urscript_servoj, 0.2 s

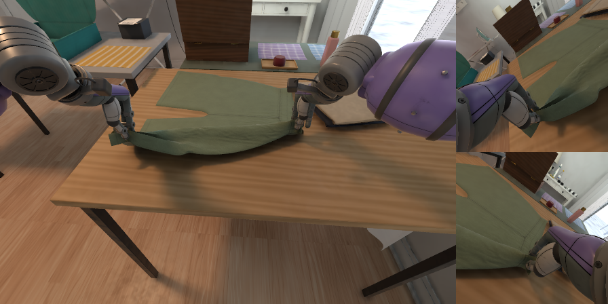R joints 126 30 -89 84 -121 65 -127, 681 -75 55, 0 0 -100, 99 14 0, 0, tips 17 42 123, 21 58 127, 3 53 125, -12 48 122. L joints 113 78 -69 121 61 -74 53, 529 320 91, 0 0 -100, -99 -14 0, 2, tips 15 -32 124, 22 -49 125, 5 -48 126, -12 -47 122. Torso joints 219. Base. Head 12 45. Camera 220 17 382, 69 15 -71, 21 -98 0
servoj([2.1946, 0.5191, -1.5464, 1.4714, -2.1123, 1.1397, -2.2178]) # right
rq_move(255) # right
set_thumb([0.017, 0.042, 0.123]) # right
set_index([0.021, 0.058, 0.127]) # right
set_middle([0.003, 0.053, 0.125]) # right
set_ring([-0.012, 0.048, 0.122]) # right
servoj([1.9691, 1.3659, -1.1977, 2.1204, 1.0711, -1.2830, 0.9272]) # left
rq_move(250) # left
set_thumb([0.015, -0.032, 0.124]) # left
set_index([0.022, -0.049, 0.125]) # left
set_middle([0.005, -0.048, 0.126]) # left
set_ring([-0.012, -0.047, 0.122]) # left
set_torso([0.219])
set_base([0.000, 0.000, 0.0000])
set_head([0.2105, 0.7848])

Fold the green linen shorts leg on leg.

servoj([2.1982, 0.5083, -1.5433, 1.4437, -2.1012, 1.1367, -2.2366]) # right
set_thumb([0.021, 0.075, 0.104]) # right
set_index([0.019, 0.030, 0.114]) # right
set_middle([0.005, 0.041, 0.119]) # right
servoj([2.0092, 1.3454, -1.2140, 2.0842, 1.0906, -1.2962, 0.9043]) # left
rq_move(255) # left
set_thumb([0.020, -0.072, 0.104]) # left
set_index([0.018, -0.025, 0.112]) # left
set_middle([0.005, -0.036, 0.118]) # left
set_ring([-0.012, -0.048, 0.122]) # left
set_torso([0.222])
